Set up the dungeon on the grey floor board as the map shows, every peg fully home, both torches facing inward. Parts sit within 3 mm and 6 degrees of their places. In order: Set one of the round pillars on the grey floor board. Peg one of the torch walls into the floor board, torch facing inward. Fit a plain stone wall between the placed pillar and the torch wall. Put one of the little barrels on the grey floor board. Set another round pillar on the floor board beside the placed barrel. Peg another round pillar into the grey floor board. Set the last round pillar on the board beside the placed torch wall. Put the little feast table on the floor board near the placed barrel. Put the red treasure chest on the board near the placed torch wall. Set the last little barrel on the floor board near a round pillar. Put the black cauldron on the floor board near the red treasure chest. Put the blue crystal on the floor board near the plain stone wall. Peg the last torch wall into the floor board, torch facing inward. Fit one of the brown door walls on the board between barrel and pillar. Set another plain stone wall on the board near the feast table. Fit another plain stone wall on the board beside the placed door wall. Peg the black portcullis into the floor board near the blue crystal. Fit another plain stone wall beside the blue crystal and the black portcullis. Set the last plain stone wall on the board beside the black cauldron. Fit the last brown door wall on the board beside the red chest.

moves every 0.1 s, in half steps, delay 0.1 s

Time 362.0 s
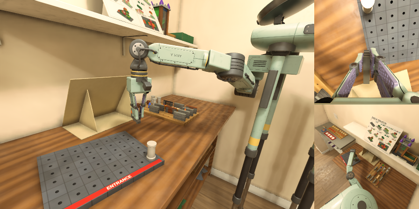C517 R483554389500600500415500448014e573504398

R489506469500476500500
R492508479500484500500
R495510486498490502500
hold
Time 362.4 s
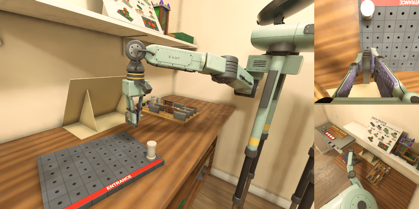C517 R481556383500600500424500435014e569507401

R500500498500500500500
hold
hold
R500516502
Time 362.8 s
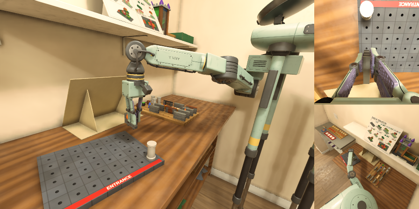C517 R481557382500600500425500434014e569507401

R500534502
R500552500
R498560500
R500554500
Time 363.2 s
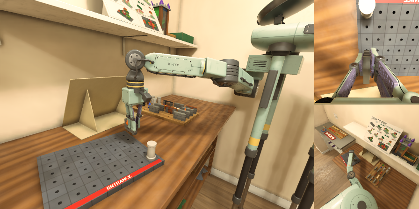C517 R481565382500600500425500434014e569510399

R500542500
R500530500
R500522500
R500518500
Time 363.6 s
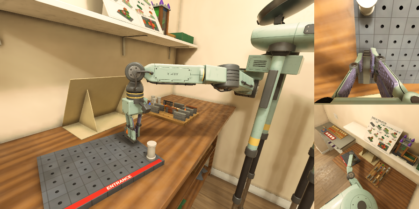C517 R481574382500600500425500434014e570514397

R500514500
hold
hold
R500506500502500500510
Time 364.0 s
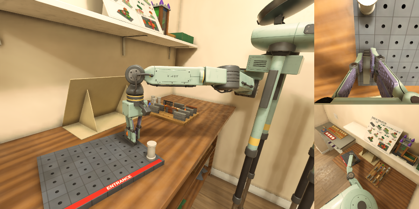C517 R481576382500600500425500434014e570515397

R500506500502500500509
R500506500500500500500
hold
hold
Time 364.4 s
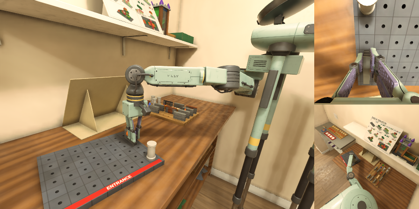C517 R481576382500600500425500434015e570515396

hold
hold
hold
R500492500
R500478500
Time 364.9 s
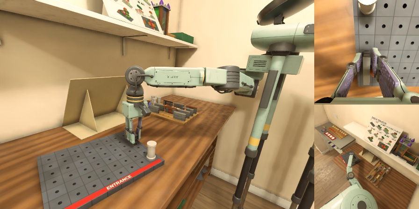C517 R481576382500600500425500434023e570515396

R500460500500502500500
R500446502500506500500
R505448511500514500500
R510462521500526500500
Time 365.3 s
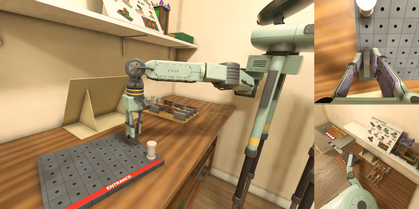C517 R481568382500600500424500435023e570512398

R515476532500536498503
R517486536500538500500
R519494538500538500500
R521496538500538500500
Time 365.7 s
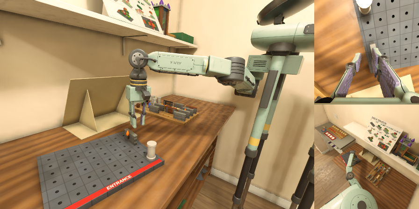C517 R484562389500600500410500456026e574507395

R518496540500538500500
R521498538500538498500
R521500538502538498500
R520500540502538500500
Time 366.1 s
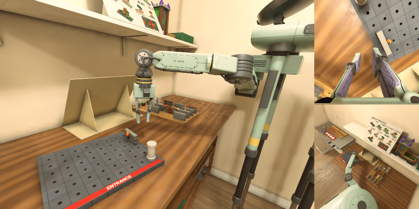C517 R488561397500600499401500484026e578505392

R521500538500536500500
R521500538500536498500
R521500538502538498500
R523502536502538500500
